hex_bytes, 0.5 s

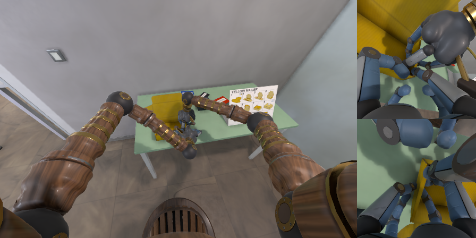R 60 773 609, 0 100 0, -93 0 38, 5, tips 0 -10 180, 33 2 172, 5 16 178, -33 -4 173. L 66 725 542, 2 45 89, 2 -89 45, 8, tips 0 -6 175, 34 0 132, 0 -34 132, -34 0 132. Base. Camera 816, 0 75 66, 100 0 0

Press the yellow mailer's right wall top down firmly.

8048007FC800800800FFF80080481B8008008008067F380C8008008008008137F4800800800FFF800815813800800800800800800800800800800800800
